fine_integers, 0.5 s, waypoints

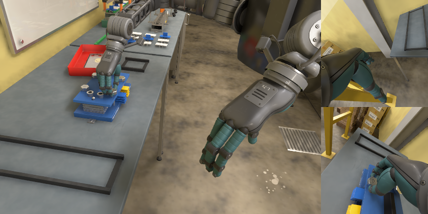R 517 -290 85, -1 1 -100, 82 58 0, 22, tips 15 27 124, 24 65 125, 6 63 125, -10 40 59. L 496 235 229, 0 0 -100, -100 0 0, 96, tips 15 12 123, 21 -106 124, 4 -106 125, -12 -107 122. Base. Camera 792 433 533, -46 -69 -56, -85 53 5
51690,-29019,8501,-14342,-27763,-101,2170,1504,2737,12424,2437,6531,12496,620,6283,12531,-980,4026,5917,49632,23464,22908,22211,-22210,3,9600,1512,1200,12309,2107,-10567,12423,401,-10620,12530,-1250,-10690,12154,0,0,0

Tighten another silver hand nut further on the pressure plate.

51413,-28988,8519,-18505,-25172,68,439,1903,6045,11079,2132,4809,11891,488,4599,11710,-981,4124,5712,49620,23483,22906,22212,-22210,0,9600,1512,1200,12309,2107,-10567,12423,401,-10620,12530,-1250,-10690,12154,-6,5,-4
